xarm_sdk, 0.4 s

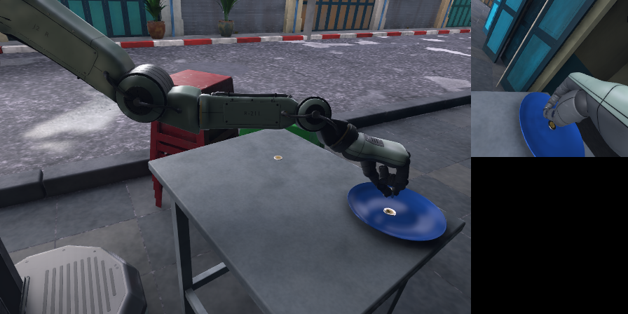R 824 -434 741, 28 -24 -93, 69 -62 37, 0, tips 20 54 147, 23 70 149, 8 54 77, -13 52 68. Camera 260 -750 1124, 40 77 -50, 89 -45 3
arm.set_servo_cartesian([824.3, -434.1, 741.0, 158.2, -0.1, 48.4])
arm.set_gripper_position(0)
arm.move_thumb(20.2, 54.4, 147.0)
arm.move_index(22.6, 69.6, 149.3)
arm.move_middle(8.2, 53.7, 76.7)
arm.move_ring(-13.3, 51.9, 67.8)

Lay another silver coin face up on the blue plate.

arm.set_servo_cartesian([824.5, -434.5, 737.8, 158.2, -0.1, 48.4])
arm.move_thumb(23.2, 67.4, 142.0)
arm.move_index(24.7, 53.1, 143.2)
arm.move_middle(8.2, 53.7, 76.6)
arm.move_ring(-13.3, 51.4, 68.3)
